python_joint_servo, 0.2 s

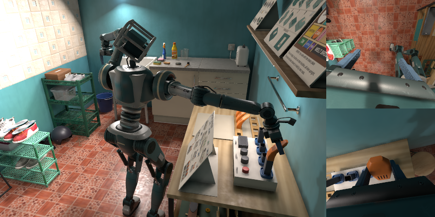R joints 76 125 -95 48 -70 58 -4, -38 -875 229, 12 -41 -91, -97 -26 -1, 53. L joints 147 -10 110 101 35 78 106, 314 475 411, 0 0 -100, 0 -100 0, 110. Torso joints 394. Base. Camera -1076 -849 870, 78 46 -43, 49 -87 -3
right.servo_j([1.320, 2.177, -1.661, 0.838, -1.226, 1.013, -0.065])
right.gripper.move(0.053)
left.servo_j([2.572, -0.182, 1.920, 1.771, 0.607, 1.362, 1.845])
left.gripper.move(0.110)
torso.move(0.394)
base.move(0.000, 0.000, 0.000)

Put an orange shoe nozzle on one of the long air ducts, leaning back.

right.servo_j([1.339, 2.169, -1.668, 0.815, -1.219, 1.019, -0.111])
right.gripper.move(0.043)
left.servo_j([2.574, -0.186, 1.920, 1.773, 0.606, 1.363, 1.846])
